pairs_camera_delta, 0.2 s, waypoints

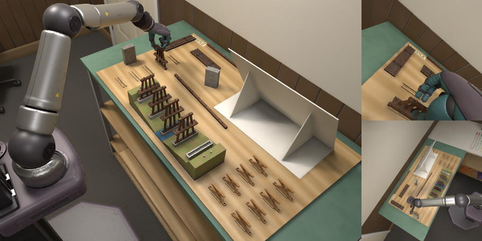R -94 -327 1307, 0 67 74, 81 -44 39, 22, tips 15 28 124, 24 65 126, 6 65 125, -10 40 66, -21 39 60. Base. Camera 861, 0 -67 -74

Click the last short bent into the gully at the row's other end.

position x=+0 y=+0 z=+0 grip=-12 thumb thumb_x=+0 thumb_y=+7 thumb_z=+0 index index_x=-2 index_y=-6 index_z=-2 middle middle_x=-1 middle_y=-6 middle_z=-2 ring ring_x=+0 ring_y=+0 ring_z=+0 little little_x=+0 little_y=+0 little_z=+0
